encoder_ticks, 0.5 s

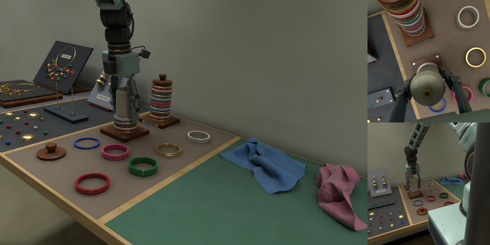R joints 1 45 16 93 -23 38 30, 600 96 76, 14 -1 -99, -4 -100 1, 71. Torso joints 375. Base. Camera 14 -524 355, 78 53 -34, 59 -80 9
2058,2563,2234,3101,1788,2475,2384,71,375,0,0,2048

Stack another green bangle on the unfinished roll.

2057,2553,2232,3119,1788,2468,2389,90,375,0,0,2048
